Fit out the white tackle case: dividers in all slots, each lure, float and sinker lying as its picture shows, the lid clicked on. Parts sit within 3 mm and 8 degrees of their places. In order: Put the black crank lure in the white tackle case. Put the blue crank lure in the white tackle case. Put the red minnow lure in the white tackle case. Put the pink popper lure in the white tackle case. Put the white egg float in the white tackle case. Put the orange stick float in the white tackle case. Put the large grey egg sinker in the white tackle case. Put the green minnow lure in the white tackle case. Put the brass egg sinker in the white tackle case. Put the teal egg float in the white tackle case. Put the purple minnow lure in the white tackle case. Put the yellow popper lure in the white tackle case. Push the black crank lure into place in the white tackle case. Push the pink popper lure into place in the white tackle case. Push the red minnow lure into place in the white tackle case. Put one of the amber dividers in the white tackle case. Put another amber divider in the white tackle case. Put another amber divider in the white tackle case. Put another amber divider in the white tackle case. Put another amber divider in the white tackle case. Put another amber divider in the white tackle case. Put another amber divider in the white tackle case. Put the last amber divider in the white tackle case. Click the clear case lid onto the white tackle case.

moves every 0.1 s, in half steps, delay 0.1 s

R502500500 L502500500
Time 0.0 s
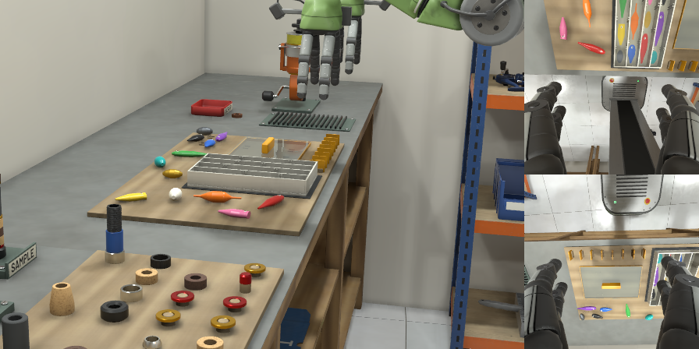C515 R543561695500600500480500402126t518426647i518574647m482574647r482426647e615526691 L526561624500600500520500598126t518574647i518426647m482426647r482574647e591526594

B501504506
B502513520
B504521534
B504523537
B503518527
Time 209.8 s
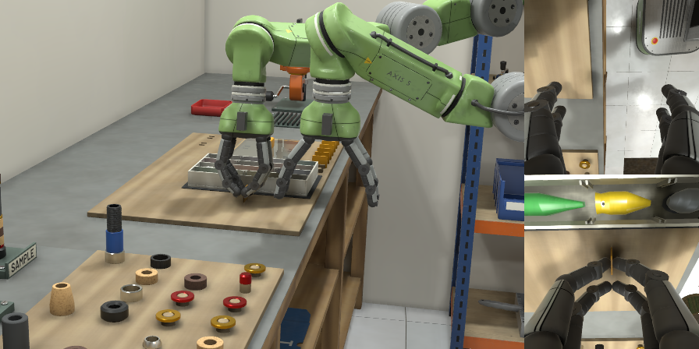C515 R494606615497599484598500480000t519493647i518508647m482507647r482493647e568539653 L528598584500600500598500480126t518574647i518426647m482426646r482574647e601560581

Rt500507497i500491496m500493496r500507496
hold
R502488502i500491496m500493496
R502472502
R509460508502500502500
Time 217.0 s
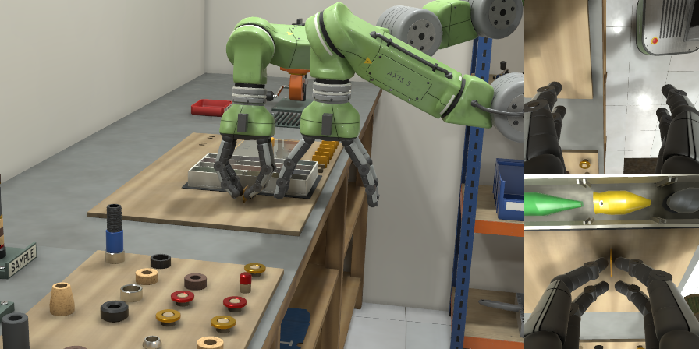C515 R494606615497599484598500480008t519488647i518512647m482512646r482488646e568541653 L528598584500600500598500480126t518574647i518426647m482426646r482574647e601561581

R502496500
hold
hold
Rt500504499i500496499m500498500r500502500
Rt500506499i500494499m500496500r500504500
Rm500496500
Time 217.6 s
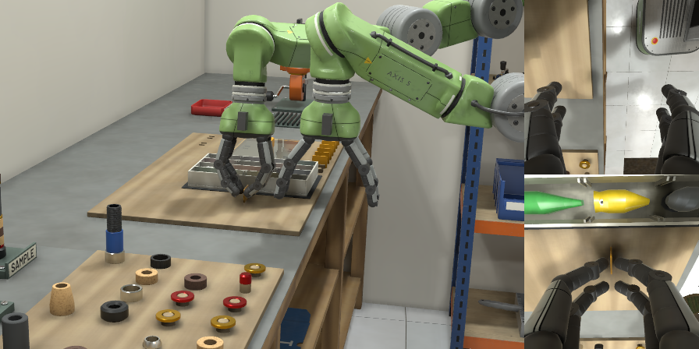C515 R494606615497599484598500481001t519492646i518509647m482510646r482490646e568541653 L528598584500600500598500480126t518574647i518426647m482426646r482574647e601561581

Rt500504500i500495500m500495500r500504500
Rt500499500i500501500m500495500r500504500
Rt500501500i500498499m500499500r500501500
Rt500505498i500493497m500495498r500505498
Rt500507497i500490496m500493496r500508496
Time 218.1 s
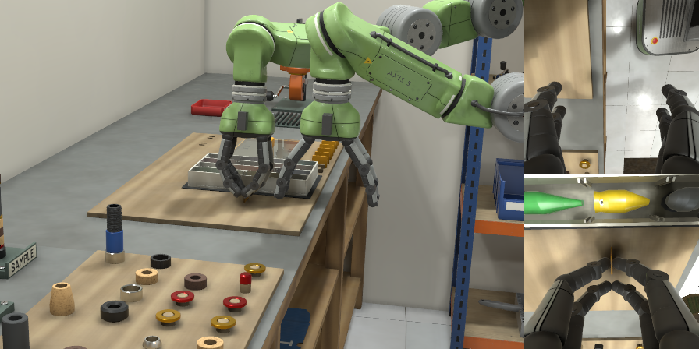C515 R494606615497599484598500481000t519493647i518508647m482506647r482493647e568541653 L528598584500600500598500480126t518574647i518426647m482426646r482574647e601561581

R503496503
R503480503t500507497i500490496m500493496
R503464503m500493497
R510454512501500506500
R522456529503500513500
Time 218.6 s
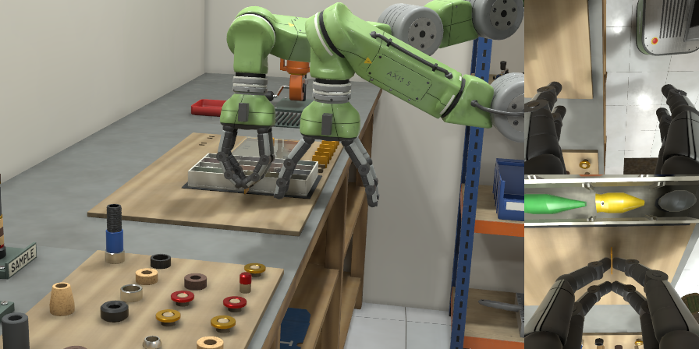C515 R495598617493599485598504481000t519494647i518507647m482506646r482494646e570541654 L528598584500600500598500480126t518574647i518426647m482426646r482574647e601561581

R541476556507500524500
R555496577509500535500
R566506592510500539500
R571508599511500543500
R570508595511500543500
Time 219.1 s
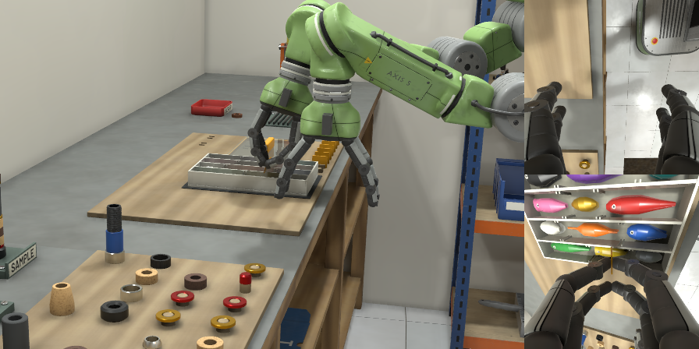C515 R510598640460591492591538482000t519494647i518507647m482506646r482494646e601560667 L528598584500600500598500480126t518574647i518426647m482426646r482574647e601560581

R561508587510500539500
R549506568508500530500
R535506548506500522500
R520504529503500513500
hold
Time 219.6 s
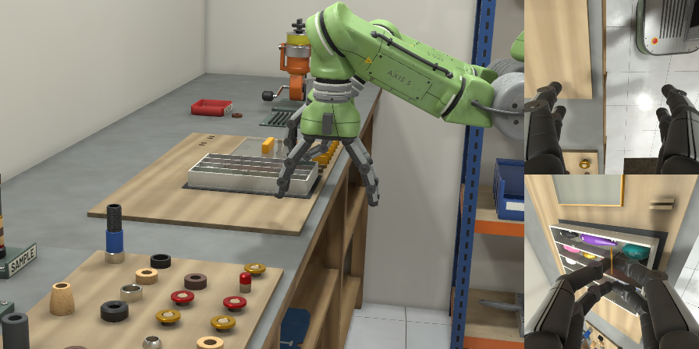C515 R518598653441581496580558484000t519494647i518507647m482506646r482494646e627568677 L528598584500600500598500480126t518574647i518426647m482426646r482574647e600561581

Re502514500
hold
hold
hold
R504500501502502502500t500509496i500486494m500488495r500511495
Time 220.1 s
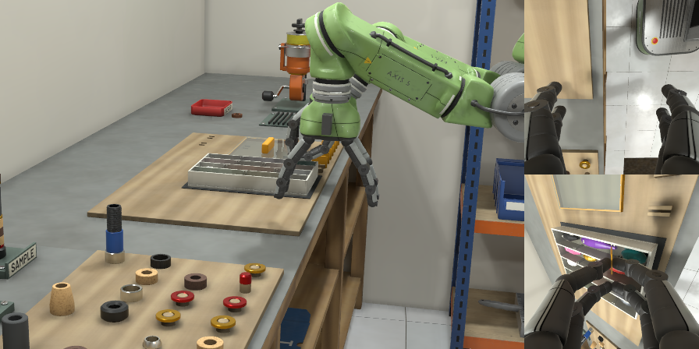C515 R519598654441580496580558484000t519494647i518507647m482506646r482494646e627569677 L528598584500600500598500480126t518574647i518426647m482426646r482574647e601561581

R502502500501502504500t500512495i500483492m500485493r500515493
R502506500
R502506500t500512494m500485492
R502504500i500483492
R502502500500498498500
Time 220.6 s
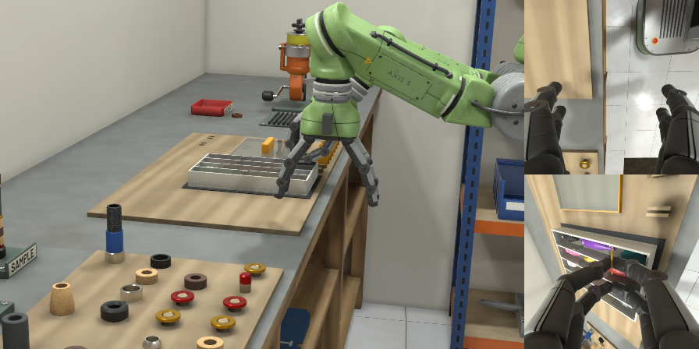C515 R519600654439579497579559484000t519495646i518507647m482505646r482494646e628569677 L528598584500600500598500480126t518574647i518426647m482426646r482574647e601561581

R498498502497500485500
R493496503494500472500
R489494502491500465500
R489492502491500463500
R489494504491500463500
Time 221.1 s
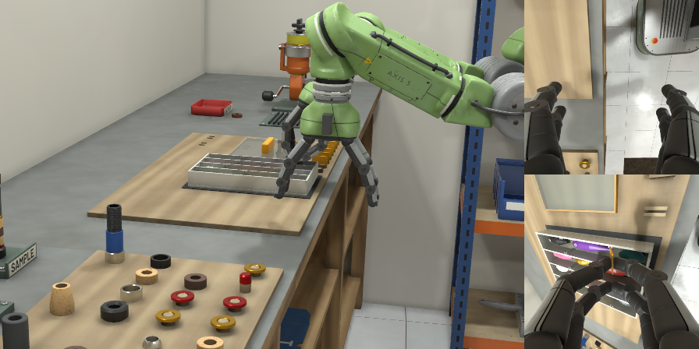C515 R517599654460592492591538482000t519495646i518507647m482505646r482494646e614565674 L528598584500600500598500480126t518574647i518426647m482426646r482574647e601561581

R489494504491500463500
R489496502491500463500
R489500502491500465500
R491500502493500474500
R496500501496500483500
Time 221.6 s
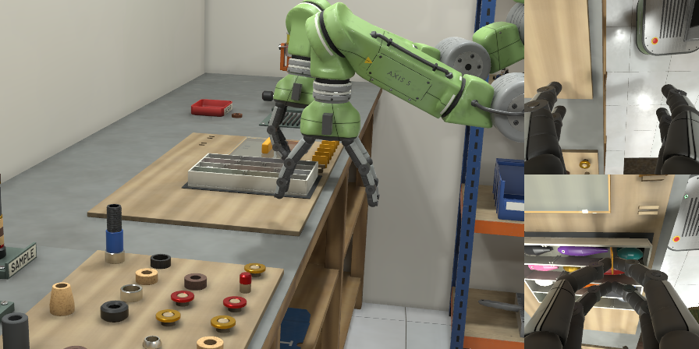C515 R515599654491599485598506480000t519495646i518507647m482505646r482494646e595556673 L528598584500600500598500480126t518574647i518426647m482426646r482574647e601561581

R500500502498500491500
hold
hold
hold
R502506500t500510495i500484492m500487493r500513493
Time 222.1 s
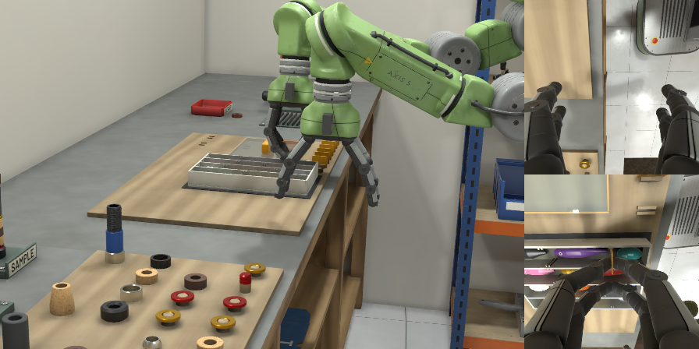C515 R515600655495599485598502480000t519495646i518507647m482505646r482494646e593554673 L528598584500600500598500480126t518574647i518426647m482426646r482574647e601561581

R502512500t500508496i500487494m500490495r500510495
R502510500t500506497i500489495m500492496r500508496
Ri500490496m500493497r500507497
Rt500505497i500491496m500494497r500506497
Rt500505498i500492497m500495498r500505498
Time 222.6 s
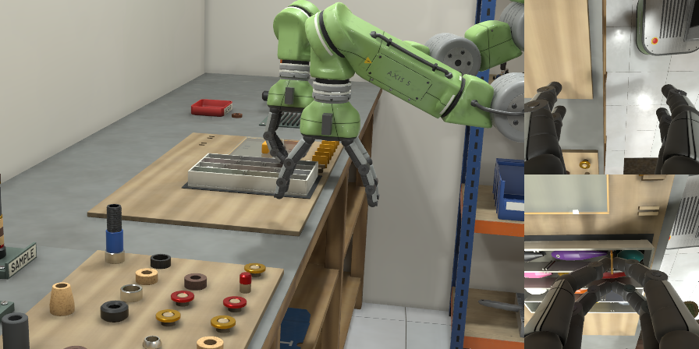C515 R515602655495599485598502480000t519493647i518508647m482506646r482493646e593555673 L528598584500600500598500480126t518574647i518426647m482426646r482574647e601561581

Rt500504499i500494498m500496499r500504499
Rt500502499i500498499m500498499r500502499
Rt500500499i500501500m500500499r500500499
Rt500499500i500501500m500501500r500499500
Rt500498500i500502500m500502500r500498500
Rt500498500i500502500m500502500r500498500
Rt500494500i500505500m500506500r500494500
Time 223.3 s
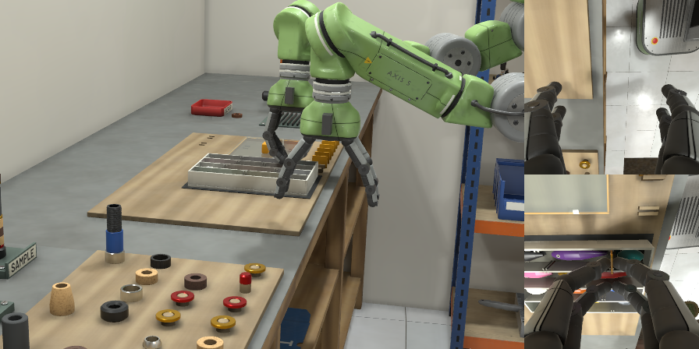C515 R515602655495599485598502480003t519491647i518510647m482508646r482491646e593555673 L528598584500600500598500480126t518574647i518426647m482426646r482574647e601561581

Rt500494500m500506500
hold
hold
R502496500m500502501
R503484503500496500500
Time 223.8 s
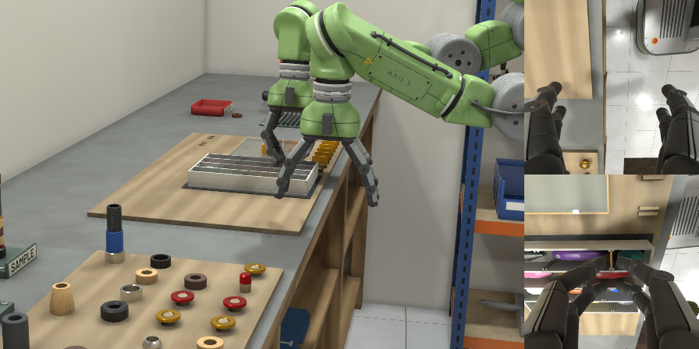C515 R515601655495599485598502480013t519485647i518514647m482514646r482486646e593555673 L528598584500600500598500480126t518574647i518426647m482426646r482574647e601561581

R507474506500488500500r500499501
R517480516500470500500
R525490526500450498500i500500499
R533498536500432498500
R538500543500420500500
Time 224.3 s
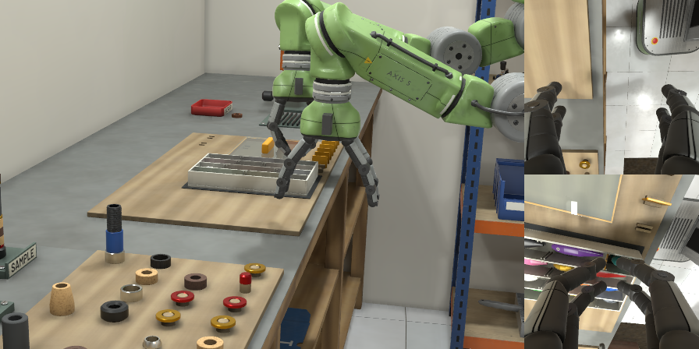C515 R521598661502599484597501524013t519485647i518514646m482515647r482485647e594551675 L528598584500600500598500480126t518574647i518426647m482426646r482574647e601561581

R542500544500412500500i500501500
R544498544502410498500
R544498544502412498500
R542498542500414498500
R537500537500424498500
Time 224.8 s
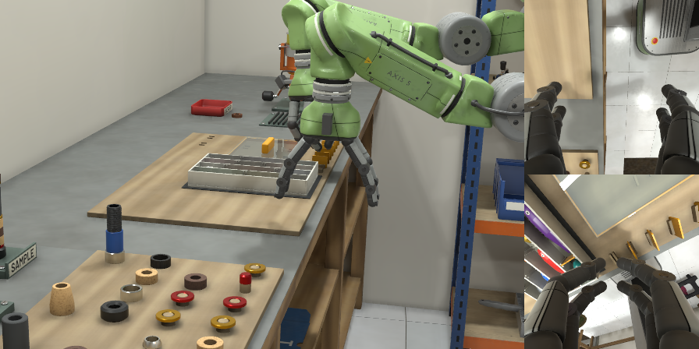C515 R531598672513599491556501583013t519485647i518515646m482515647r482485647e600544678 L528598584500600500598500480126t518574647i518426647m482426646r482574647e601561581

R530500531502436500500
R524500523502452500500
R517498516500466500500
R509498508500482500500
hold
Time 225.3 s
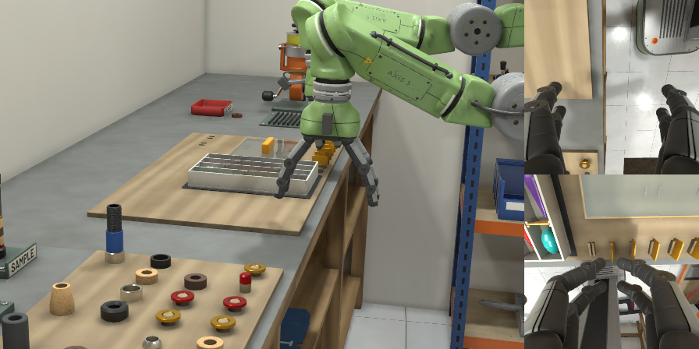C515 R536598678515599497518500598013t519485647i518515646m482515647r482485647e604541678 L528598584500600500598500480126t518574647i518426647m482426646r482574647e601561581

hold
hold
hold
R502514498500502500500
R500526498500504500500
R500528498500504500500
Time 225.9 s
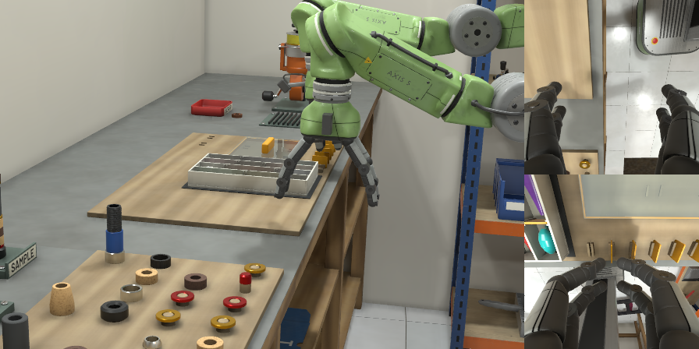C515 R536601678515599497520500598013t519485647i518515646m482515647r482485647e603542678 L528598584500600500598500480126t518574647i518426647m482426646r482574647e601561581

R500524500
R502520498
R502516498500500500500
R504510501
hold
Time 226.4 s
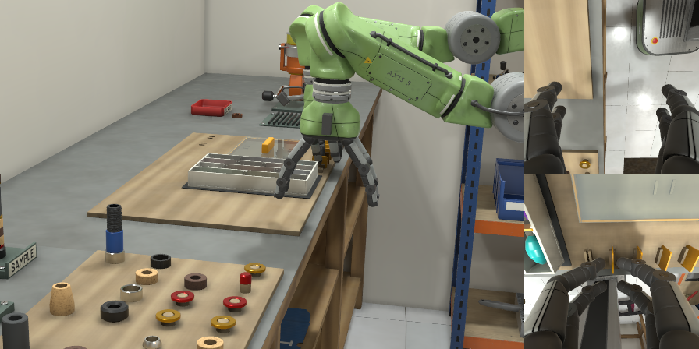C515 R536606678516599497520500598013t519485647i518515646m482515647r482485647e603545678 L528598584500600500598500480126t518574647i518426647m482426646r482574647e601561581

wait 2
Rt500505500i500495500m500494500r500506500
hold
Rt500505500i500495500m500494500r500506500
Rt500505500i500495500m500494500r500506500
Rt500505500i500495500m500494500r500506500
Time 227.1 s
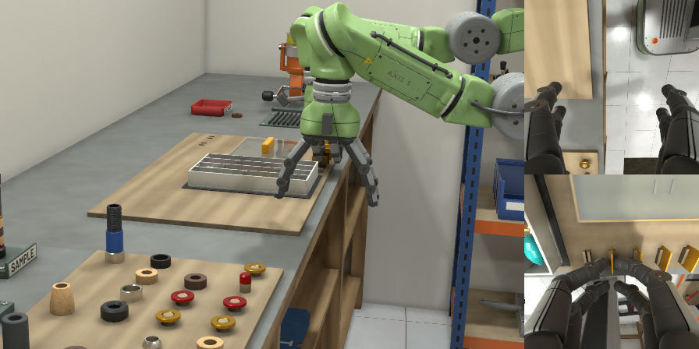C515 R536606678516599497520500598003t519491647i518510647m482509647r482491647e603545678 L528598584500600500598500480126t518574647i518426647m482426646r482574647e601561581

Rt500504500i500495500r500504499
R502492500t500503498i500495498m500495497r500505497
R502482500t500505497i500491495m500491495r500509495e496500499
R500466500e496500501
R500452498500502500500t500507497i500491496m500490496r500510496e494492501
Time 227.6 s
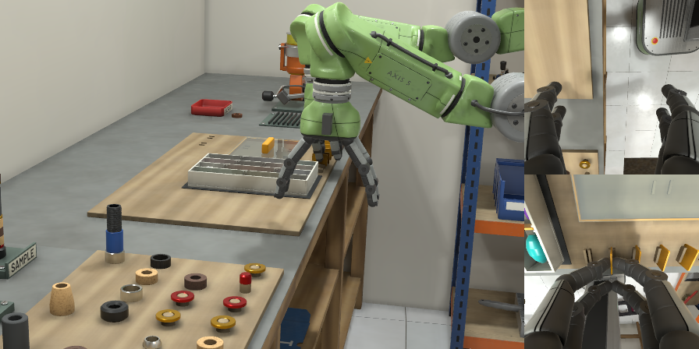C515 R536602678515599497520500598000t519493647i518507646m482506647r482494647e603545678 L528598584500600500598500480126t518574647i518426647m482426646r482574647e601561581

R487456493493516503500e485494503
R466474487485538505500
R449490479479558510500
R440498475477568513500
R438500474478572518500
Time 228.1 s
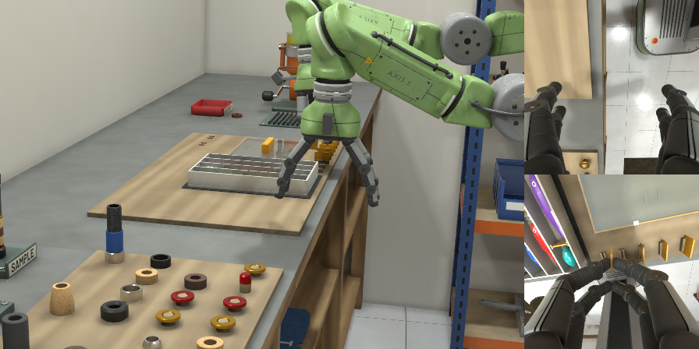C515 R527596674507598482550512586000t519494646i518507646m482506647r482494647e598550680 L528598584500600500598500480126t518574647i518426647m482426646r482574647e601561581

R438500472479574522500
R439500471482576527500
R439500469486576528500
R440500467487574530500
R440502467491572531500e533526480
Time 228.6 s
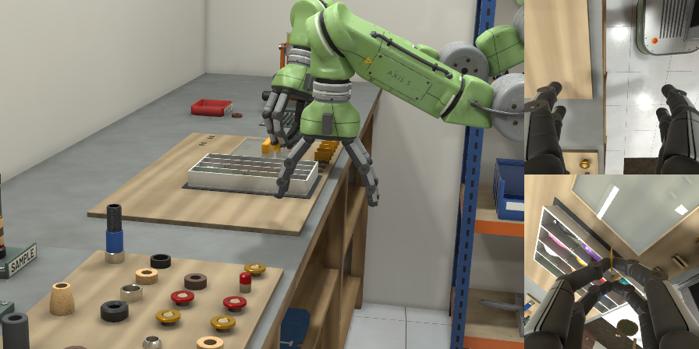C515 R509596666469591474587538531000t519494646i518507646m482506647r482494647e602563679 L528598584500600500598500480126t518574647i518426647m482426646r482574647e601561581

R445502470496566528500
R453500473499556524500
R465504480500542520500
R480510488501526513500
R491510492503512507500
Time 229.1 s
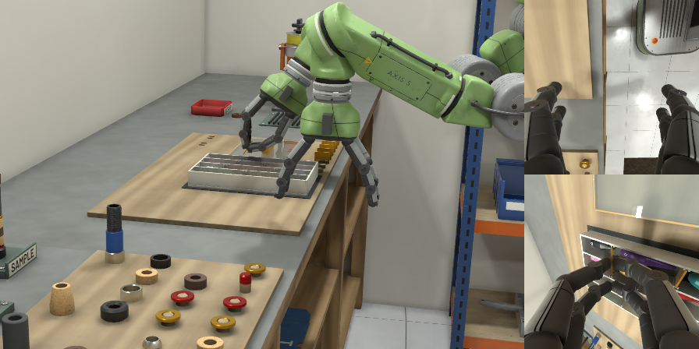C515 R495597659443582494581556486000t519494646i518507646m482506647r482494647e605566674 L528598584500600500598500480126t518574647i518426647m482426646r482574647e601561581

R499506496501504504500
hold
hold
hold
R502502500t500509496i500486494m500486493r500514493
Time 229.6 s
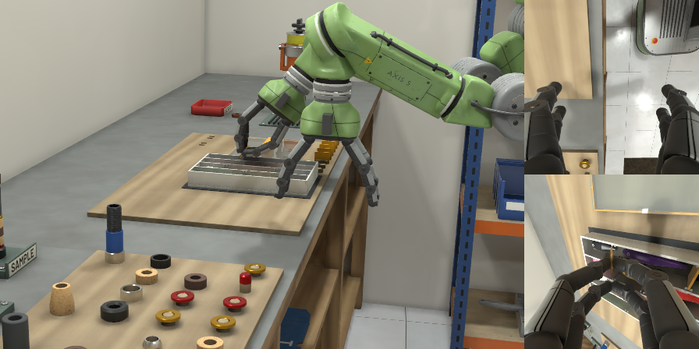C515 R494598659440580496580558484000t519494646i518507646m482506647r482494647e606567674 L528598584500600500598500480126t518574647i518426647m482426646r482574647e601561581

R502506500500500502500t500511495i500483492m500483491r500518491
R502508500t500512495m500482491
R502506500
R502504500
R504502501500500498500
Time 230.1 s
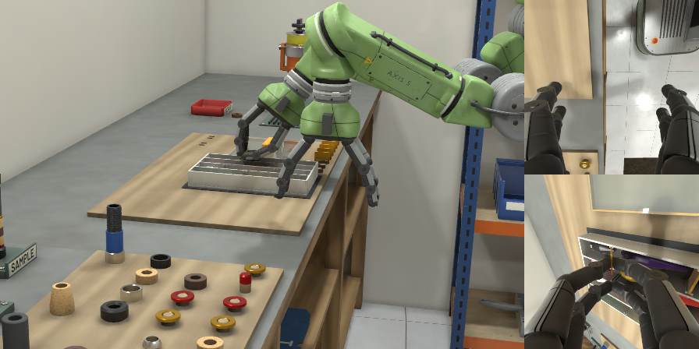C515 R494600659440580496579559483000t519494647i518507646m482505647r482495647e606568674 L528598584500600500598500480126t518574647i518426647m482426646r482574647e601561581

R500498502497500485500
R493494503494500472500
R491494502491500465500
R489494502491500463500
R489494504492500461500
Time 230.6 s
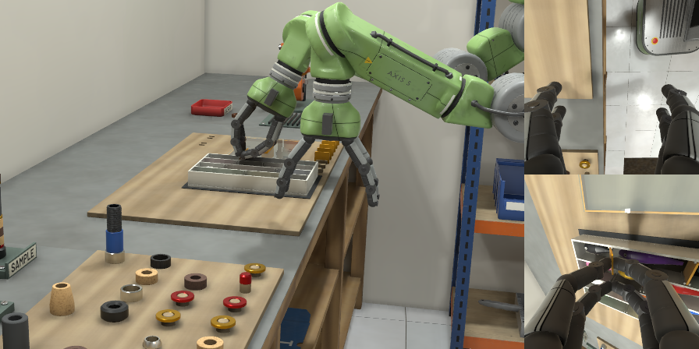C515 R493600659461592492591537481000t519495647i518507647m482505647r482495647e592560673 L528598584500600500598500480126t518574647i518426647m482426646r482574647e601561581

R489496504491498463500
R489498502491498463500
R491500502493500466500
R493500503493500474500
R495500503496500483500
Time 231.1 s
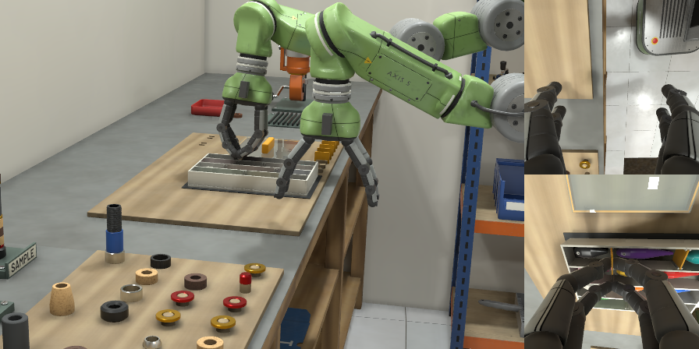C515 R491600660493599485598503480000t519495647i518507647m482505647r482495647e573546674 L528598584500600500598500480126t518574647i518426647m482426646r482574647e601561581

R500500502498500491500
hold
hold
hold
R502504500t500510495i500484492m500484492r500516492
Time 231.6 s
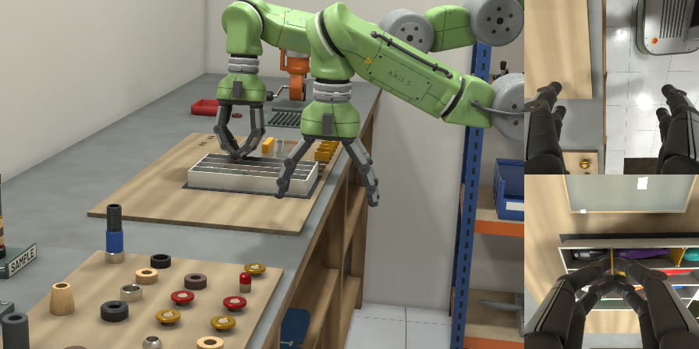C515 R490600660496599484598501480000t519495647i518507647m482505647r482495647e570544674 L528598584500600500598500480126t518574647i518426647m482426646r482574647e601561581

R502512500t500508496i500487494m500487494r500513494
R502514500t500506497i500489495m500489495r500511495
R502512500i500491496m500490496r500510496
R502508500t500505497i500492496m500491496r500509496
Rt500505498i500492497m500492497r500508497
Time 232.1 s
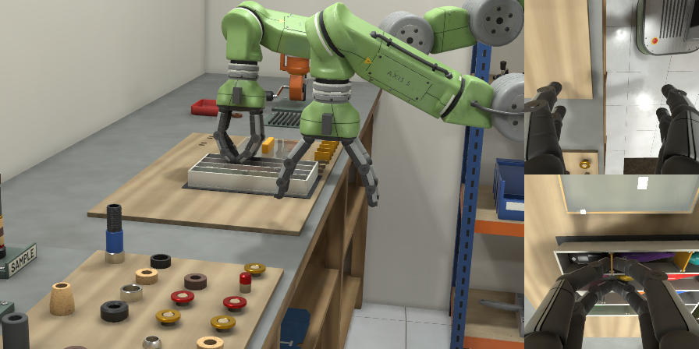C515 R490604660496599484598501480000t519494647i518507647m482506647r482494647e570545674 L528598584500600500598500480126t518574647i518426647m482426646r482574647e601561581

Rt500504498i500493497
Rm500493497
Rt500503499i500495498m500494498r500506498
Rt500501499i500498499m500498499r500502499
Rt500499500i500501500m500501500r500499500
Rt500499500i500501500m500501500r500499500
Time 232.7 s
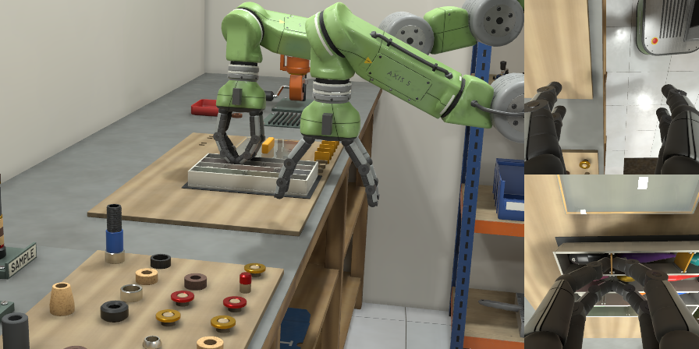C515 R490604660496599484598501480000t519492647i518509647m482507648r482493647e570545674 L528598584500600500598500480126t518574647i518426647m482426646r482574647e601561581

Rt500498500i500502500m500502500r500498500
Rt500498500i500502500m500502500r500498500
Rt500495500i500505500m500507500r500494500
Rt500495500i500505500m500507499r500493499
Rt500496500r500495499
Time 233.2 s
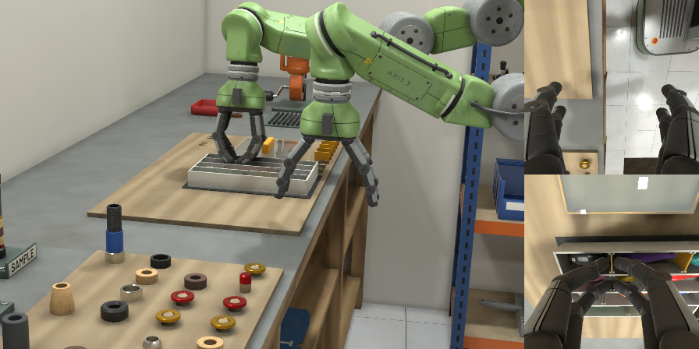C515 R490604660496599484598501480010t519487647i518513647m482513647r482488647e570545674 L528598584500600500598500480126t518574647i518426647m482426646r482574647e601561581

hold
R504496501m500501500
R504482501
R507470504500496500500
R528472514500476500500
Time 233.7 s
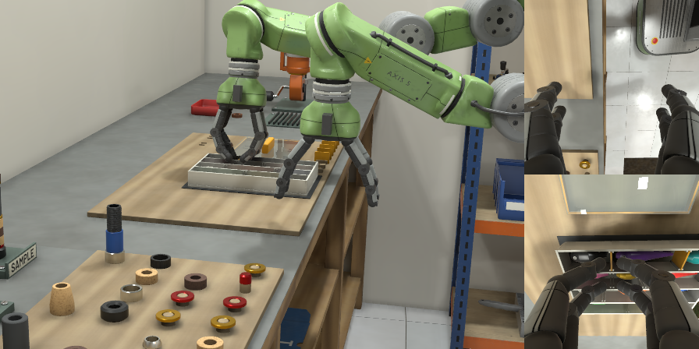C515 R492600660496599484599501484013t519485647i518515647m482515647r482485646e571545674 L528598584500600500598500480126t518574647i518426647m482426646r482574647e601561581

R551480527500452500500
R573488540500432498500
R586496549500418498500
R593500553500410498500
R595500553500408498500
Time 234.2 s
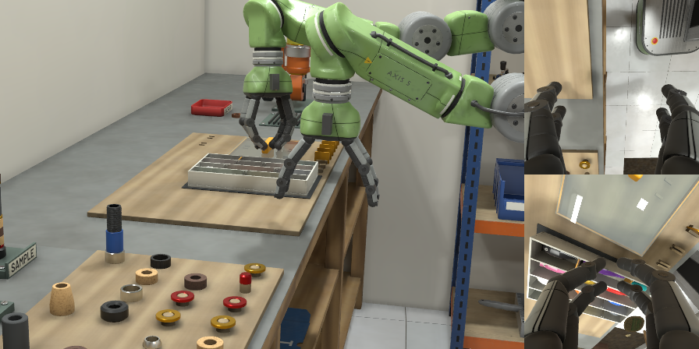C515 R510598671505599485590502544013t519485647i518515647m482515647r482485646e583545679 L528598584500600500598500480126t518574647i518426647m482426646r482574647e601561581

R595500551500406498500
R594500549501408496500
R585500545501420496500
R570500537500432498500e549498500
R553500528502448498500e537510500 Le498500500
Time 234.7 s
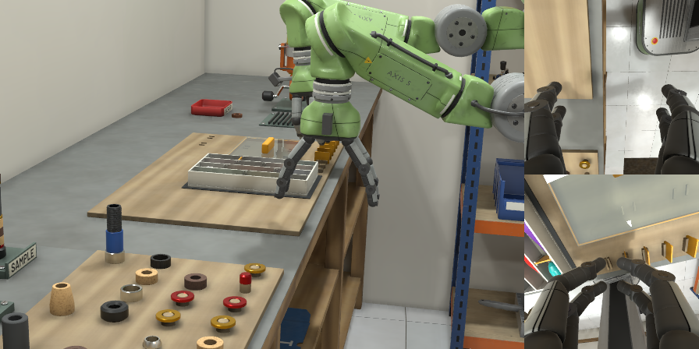C515 R533598684514599494534501594013t519485647i518515647m482515647r482485646e601542681 L528598584500600500598500480126t518574647i518426647m482426646r482574647e601561581

R537500518502466498500e525508499
R520500510500482498500e510502500
hold
hold
hold
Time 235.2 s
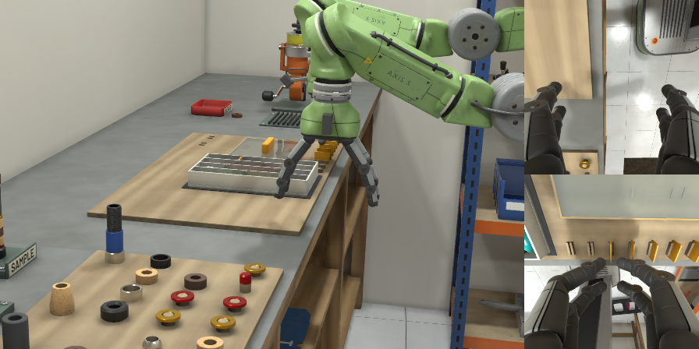C515 R537598687515599497518500598013t519485647i518515647m482515647r482485646e604543681 L528598584500600500598500480126t518574647i518426647m482426646r482574647e601561581

R503514497500502500500
R501526496500504500500
R500528498500504500500
R500524498
R502520500
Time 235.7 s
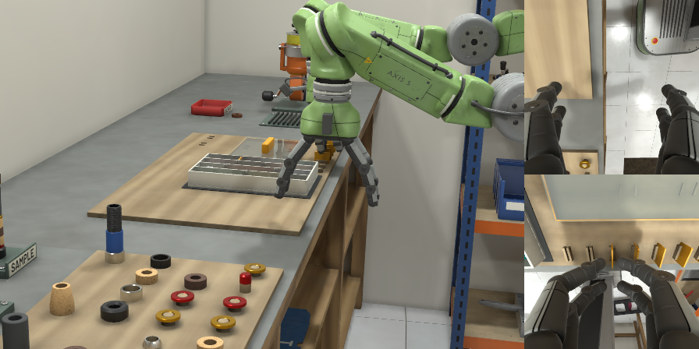C515 R537604687516599497520500598013t519485647i518515647m482515647r482485646e604547681 L528598584500600500598500480126t518574647i518426647m482426646r482574647e601561581

R502516500
R502510498
hold
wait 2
Rt500506500i500494500m500495500r500505500
hold
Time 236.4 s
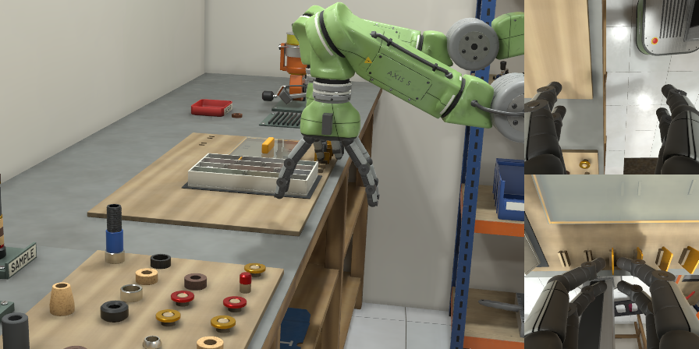C515 R537606687516599497520500598013t519486647i518515647m482515647r482485646e604548681 L528598584500600500598500480126t518574647i518426647m482426646r482574647e601561581

Rt500506500i500494500m500495500r500505500
Rt500506500i500494500m500494500r500505500
R502492500i500494500m500495500r500505500
R502480500t500501500i500499499m500495500r500505500
R502466500t500504498i500493497m500496498r500504498
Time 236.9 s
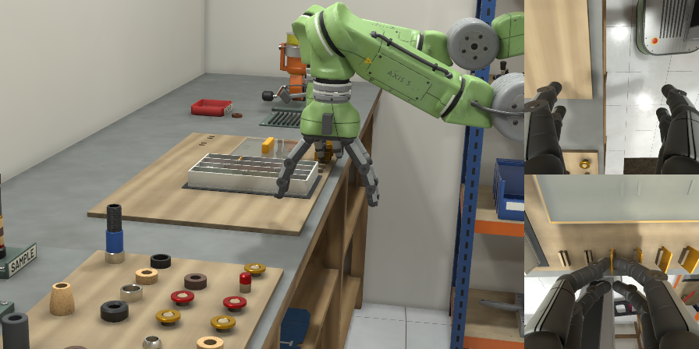C515 R537604687516599497520500598000t519493648i518508648m482507647r482493647e604547681 L528598584500600500598500480126t518574647i518426647m482426646r482574647e601561581

R500452498500502500500t500507496i500489495m500492496r500507496
R490456488496516501500i500489495
R474474470487538505500t500508497i500489495m500492496r500508497
R461490455479558510500
R454498445477568513500
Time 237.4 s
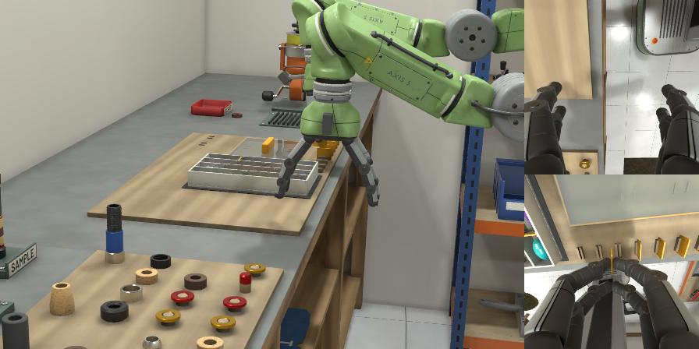C515 R532596680509598485545510589000t519494647i518508647m482506646r482494646e602547681 L528598584500600500598500480126t518574647i518426647m482426646r482574647e601561581

R451500442475572519500
R449500440479574522500
R450500438482576525500
R455500435484576527500
R459500434487574530500
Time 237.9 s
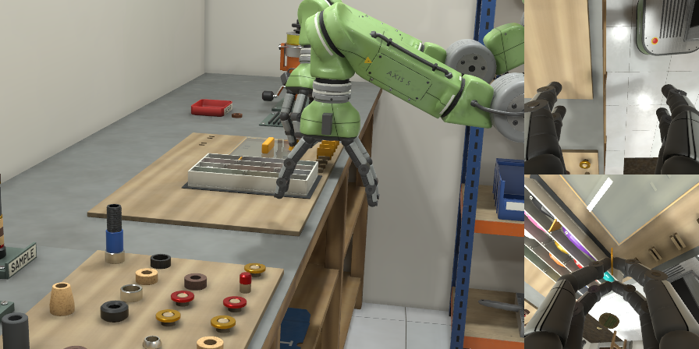C515 R519596665478593472584533544000t519494647i518508647m482506646r482494646e607563679 L528598584500600500598500480126t518574647i518426647m482426646r482574647e601561581

R457500435491572531500
R459500442496566528500
R464500449499556524500
R473504462500542520500e502520482 Le498498500
R485512476501526513500
